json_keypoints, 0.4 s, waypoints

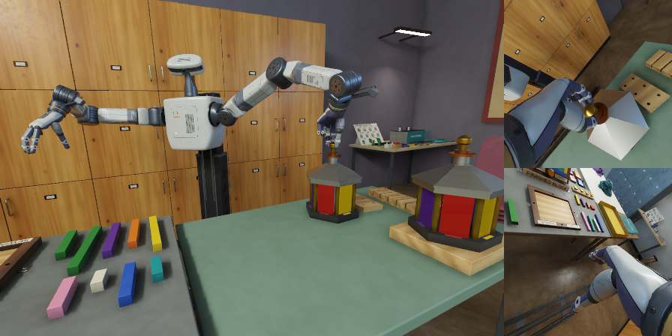R 601 -271 283, 0 0 -100, 100 0 0, 96, tips 15 -12 123, 21 106 124, 4 106 125, -13 107 122, -28 104 102. L 260 730 263, 0 0 -100, 91 41 0, 26, tips 15 -24 125, 24 -65 125, 6 -65 126, -10 -40 66, -22 -39 60. Base. Camera 1164 759 368, -91 -35 -21, -35 94 -4
{"right": {"points": [601.1, -270.7, 402.6, 543.0, -270.6, 282.6, 659.0, -270.7, 282.6], "thumb": [15.0, -12.0, 123.1], "index": [21.1, 105.6, 124.2], "middle": [4.0, 106.3, 125.3], "ring": [-12.5, 106.7, 121.6], "little": [-28.1, 104.4, 102.2]}, "left": {"points": [259.9, 730.2, 383.2, 280.4, 739.4, 263.2, 238.8, 720.6, 263.3], "thumb": [15.0, -24.4, 124.7], "index": [23.5, -65.3, 125.3], "middle": [6.4, -64.6, 126.3], "ring": [-10.1, -40.4, 66.0], "little": [-21.7, -39.2, 59.7]}, "base": [0.0, 0.0, 0.000]}

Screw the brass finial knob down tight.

{"right": {"points": [601.1, -270.5, 402.6, 543.1, -270.5, 282.6, 659.1, -270.5, 282.6]}, "left": {"points": [259.3, 730.6, 382.0, 273.5, 725.8, 262.0, 245.3, 734.1, 261.9], "thumb": [15.6, -32.8, 122.7], "index": [23.6, -61.3, 124.8], "middle": [6.3, -61.4, 123.9], "ring": [-10.1, -40.6, 65.7], "little": [-21.1, -39.2, 58.7]}, "base": [-0.1, 0.1, 0.000]}
